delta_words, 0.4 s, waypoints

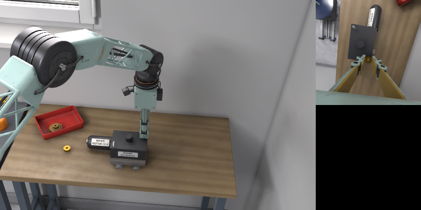R 1 1115 1139, 0 100 0, 3 0 100, 26. Camera 1237, 3 65 76, 100 -5 0

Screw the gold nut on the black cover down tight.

R right 0 cw 38 close 26
